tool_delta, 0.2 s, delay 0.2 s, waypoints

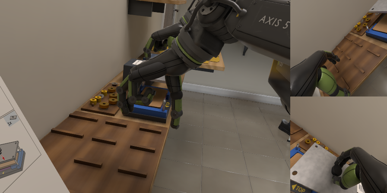R 58 199 834, -13 99 3, -97 -14 21, 27, tips 13 25 124, 24 67 125, 6 67 125, -10 43 56, -22 42 51. L 31 211 465, -1 100 0, 89 1 -46, 84, tips 15 3 124, 24 -96 125, 6 -96 125, -10 -40 66, -21 -39 60. Base. Camera 327, 3 35 93, 100 -10 0

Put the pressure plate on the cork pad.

R560493517500501500485t502522494i498489497m500490496r500500500l500500500 L500500500500500500501t500500500i500500500m500499500r500500500l500500500 B501500500
